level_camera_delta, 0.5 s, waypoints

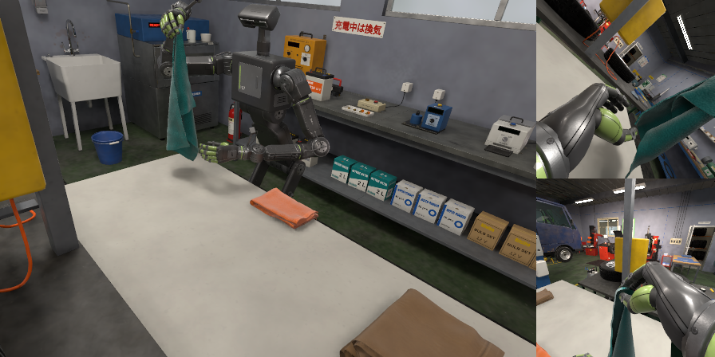R -338 145 1403, 35 66 -66, -51 -46 -73, 0, tips 16 45 122, 23 59 126, 4 58 127, -13 49 122, -27 51 109. L -221 568 1318, -91 -2 42, 42 8 91, 44, tips 15 -18 124, 21 -77 125, 4 -77 125, -12 -78 122, -27 -79 109. Base. Camera 1549, 4 47 88, 100 -8 0

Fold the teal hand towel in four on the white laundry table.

R499500501500500500500t505535477i496472486m501484492l500500500 L480513505512487509499t500499500i500501500m500500500r500501500l500501500 B500500500
